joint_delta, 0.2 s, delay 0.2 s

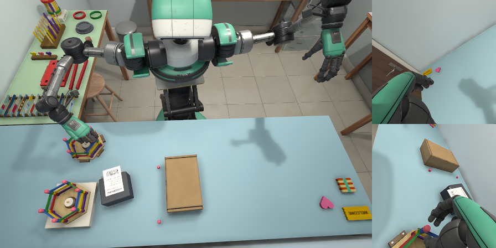R joints 108 118 -93 111 118 -73 -55, 332 -476 119, -2 0 -100, 71 71 -2, 24, tips 15 27 125, 23 66 125, 6 66 125, -10 41 65, -21 39 59. L joints 111 94 -45 105 96 -106 13, 359 458 400, 1 0 -100, -100 0 -1, 96, tips 15 12 123, 21 -106 124, 4 -106 125, -13 -107 122, -28 -104 102. Torso joints 194. Base. Camera 780 -130 912, -47 11 -88, 20 98 1

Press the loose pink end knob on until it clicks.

R509501499475501479482499t500500500i500500500m500500500r500499501l500500500 L499500499500500501500500 B500500500
